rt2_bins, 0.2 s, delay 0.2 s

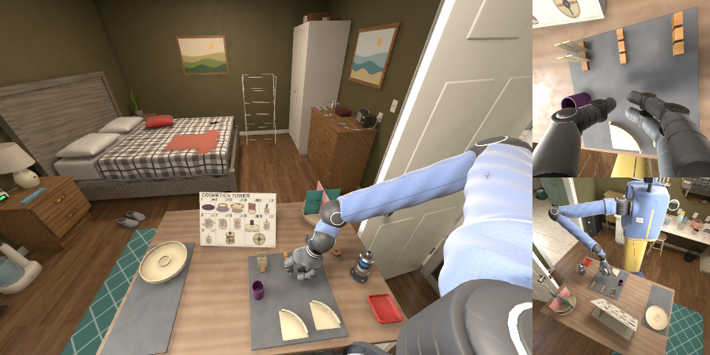R 468 -358 133, 22 18 -96, -49 -83 -26, 16, tips 0 -20 176, 15 18 178, -15 18 178. Head -26 34. Camera 117 -66 914, 75 -35 -56, -43 -90 -2

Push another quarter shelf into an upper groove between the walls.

0 99 141 113 121 135 177 230 128 128 128 128 128 128 128 128 128 128 128
